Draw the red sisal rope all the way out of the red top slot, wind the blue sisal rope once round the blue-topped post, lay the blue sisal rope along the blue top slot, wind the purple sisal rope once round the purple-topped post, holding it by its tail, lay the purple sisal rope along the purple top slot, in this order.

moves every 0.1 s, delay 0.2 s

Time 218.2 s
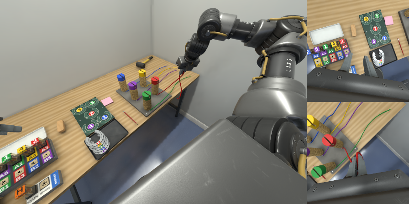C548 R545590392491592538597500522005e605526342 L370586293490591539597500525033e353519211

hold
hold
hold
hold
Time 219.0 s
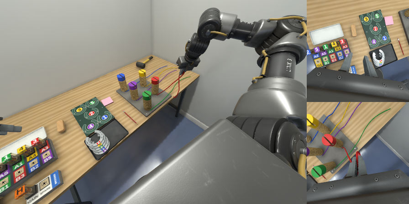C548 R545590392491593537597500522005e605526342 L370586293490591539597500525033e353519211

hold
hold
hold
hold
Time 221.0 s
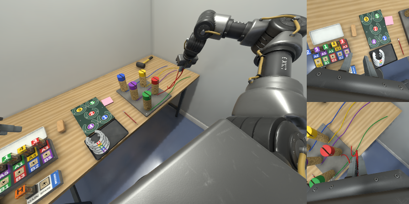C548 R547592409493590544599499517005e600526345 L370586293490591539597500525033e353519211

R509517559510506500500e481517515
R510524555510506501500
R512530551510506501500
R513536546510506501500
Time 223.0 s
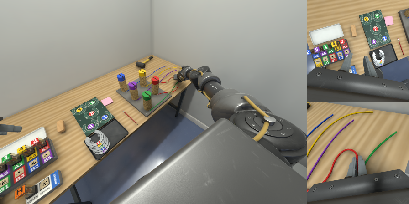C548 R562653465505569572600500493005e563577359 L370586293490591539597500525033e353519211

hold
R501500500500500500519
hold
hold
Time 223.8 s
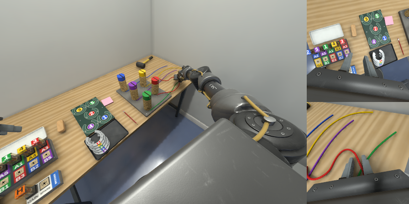C548 R562653465505569572600500493024e564576359 L370586293490591539597500525033e353519211

R498472473e548456498
R497466466499500500504e549454492
R495461463498500500500e544457490
R494459464496499500500
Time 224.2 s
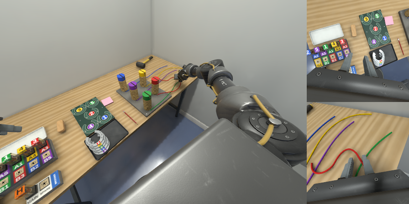C548 R561643456505569572600500493028e580561358 L370586293490591539597500525033e352519211

R493458465495499500500
R493458466494499500500
R493457465494499500500
R492456466494499500500
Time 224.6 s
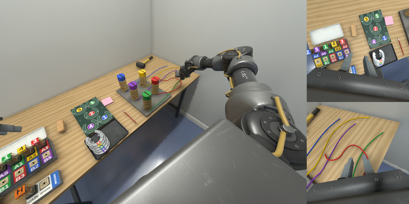C548 R559629443505572569600500494028e594548352 L370586293490591539597500525033e353519211

R493457466494499500500
R492457466494500500503
R493458466494500500500
R493459467494500500500e504479494
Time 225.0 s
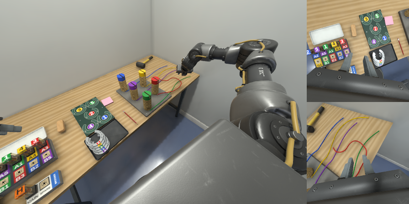C548 R556609428503577563600500495031e601541348 L370586293490591539597500525033e353519211

R494461470495499500500e503478494
R494466474495499500500
R495476480
R497485487497500500500e496486499
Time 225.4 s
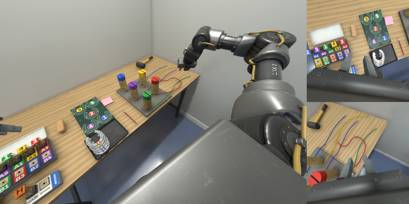C548 R553596417502581559600500497031e603533345 L370586293490591539597500525033e353519211

R499494494e497489499
hold
R500500500
hold
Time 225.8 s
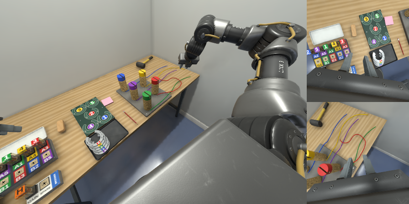C548 R552590412502582557600500497031e603529344 L370586293490591539597500525033e353519211

hold
R496500494499500500500
R491499485497499500500
R484499474496497499500e494487500
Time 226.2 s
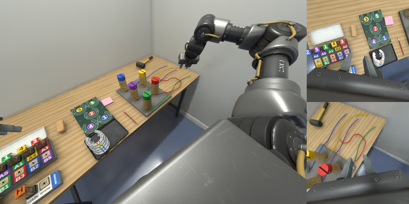C548 R552590412502583556600500497031e603529344 L370586293490591539597500525033e353519211

R478499465494495499500e493481499
R474499458493494499500e490477499
R472499456492495500500e486477500
R474499458492495500500e484475499
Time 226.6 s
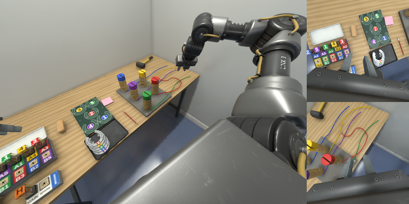C548 R544590399499586550600499503031e600523344 L370586293490591539597500525033e353519211

R476499461493495500500e486478499
R482499470494496500500
R488500478
R493500488497499500500
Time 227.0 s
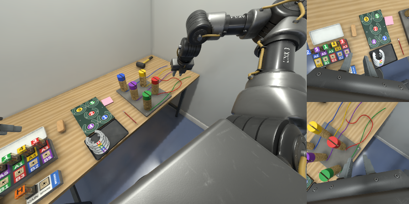C548 R534589384497591542600499509031e595515344 L370586293490591539597500525033e353519211

hold
hold
hold
B500500499
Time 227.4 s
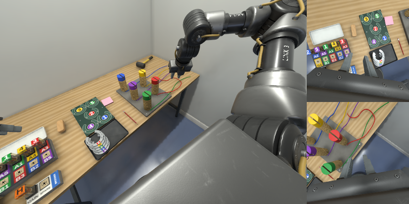C548 R533590381496591540600500510031e593514345 L370586293490591539597500525033e353519211

B500500493
B500500482
B500500469
R503501501 L502499502 B500500458
B500500448
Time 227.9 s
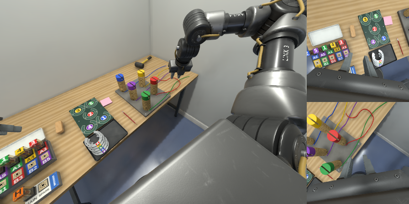C548 R533589382497591540600499510031e595514344 L370586293490591539597500525033e353519213

R502500500 B500500439
L501500500 B500500433
R501499499 B500500427
L501500500 B500500422
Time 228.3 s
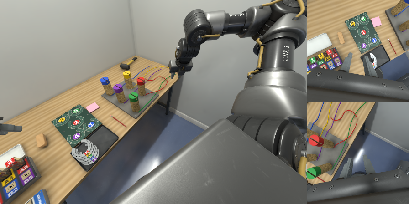C548 R533590381496592540600500510031e594514344 L371586293490591539597500525033e353519211

B500500419
B500500419
B500500420
B500500424
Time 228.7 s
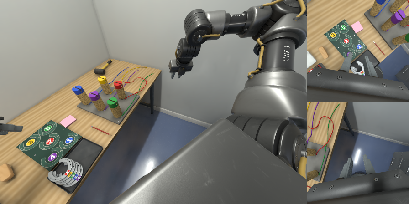C548 R534590381496592540600500510031e594514344 L371586293490592539597500525033e353519211

B500500427
B500500434
B500500442
B500500452
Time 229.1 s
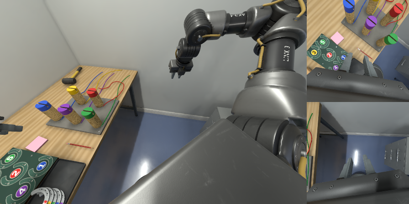C548 R534589381496592540600500510031e597514342 L371586293490592539597500525033e353519215

R499500500 L499500499 B500500463
R498500499 L498500498 B500500474
B500500485
R497499500 L498500498 B502500495
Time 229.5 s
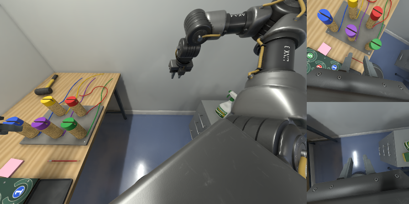C548 R533590381496592540600500510031e594514344 L371586293490592539597500525033e352519212

R498499500 B508500499
B518500501
B529500500
B539500500
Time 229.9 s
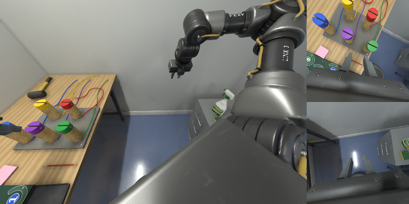C548 R533589382496591540600500510031e592514347 L370586293490591539597500525033e351519213

B548500500
B556500500
B562500500
B567500500
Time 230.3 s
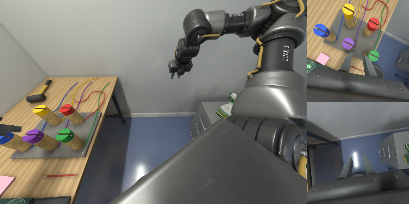C548 R533589382496591540600500510031e591514347 L370586293490591539597500525033e351519213

B569500500
B570500499
B570500499
B568500499
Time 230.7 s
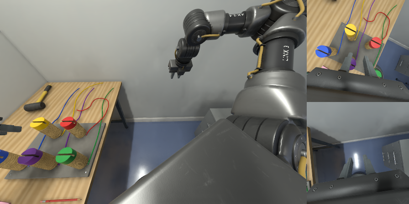C548 R533590381496592540600500510031e593514344 L370586293490592539597500525033e353519210

B564500500
B559500500
B552500500
B543500499
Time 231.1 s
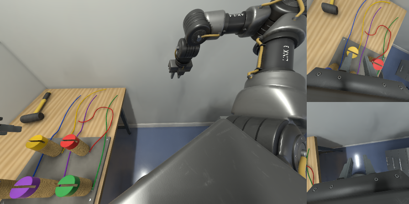C548 R533590381497592540600500510031e593514344 L370586293490592539597500525033e353519210

B534500500
B524500500
B514500500
B505500501
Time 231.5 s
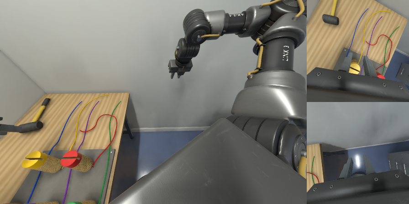C548 R533590381497592540600500510031e593514345 L370586293490592539597500525033e353519211

B500500508
B499500518
B500500529
R497500500 L498501499 B500500539
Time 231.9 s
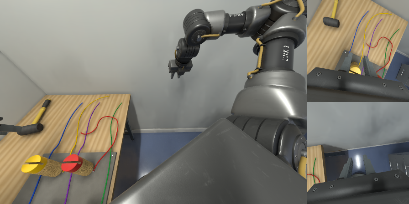C548 R533590381496592540600500510031e592514345 L370586293490592539597500525033e352519209

B500500548
R498500500 B500500557
L500499498 B500500563
R500499499500499500500 B499500570
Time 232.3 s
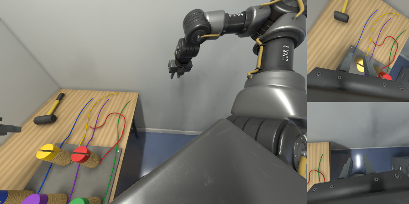C548 R533590381496592540600500510031e590514346 L370586292490592539597500525033e353519207

L500500499500499500500 B500500575
R499500500 B500500579
B500500581
B500500583
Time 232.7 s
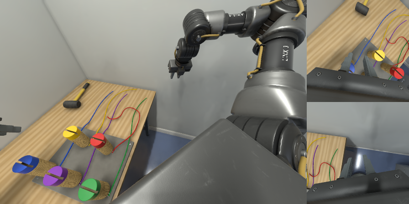C548 R532590382496592540599500511031e589514347 L370586292490591539597500526033e353519206

B500500583
B500500583
B500500579
B500500575
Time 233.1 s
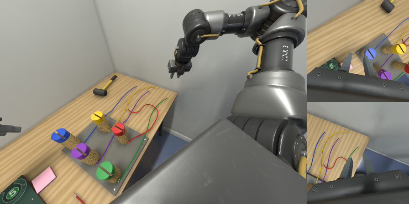C548 R532590382496592540599500511031e589514347 L370586292490592539597500526033e353519206

B500500571
B500500565
B500500558
R501499500 B500500548
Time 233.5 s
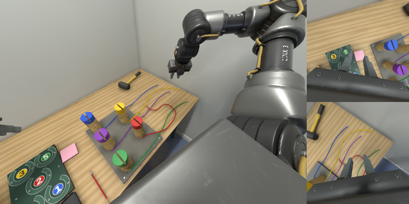C548 R532590382496592540599500511031e590514347 L370586292490591539597500526033e353519207

B500500539
R502500500 L501499501 B500500531
B500500521
L501500501 B500500510
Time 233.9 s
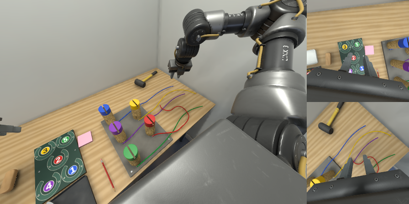C548 R533589382496592540599500511031e592514346 L370586292490591539597500526033e353519209

R502500500500501500500 L501500502500501500500
hold
hold
hold
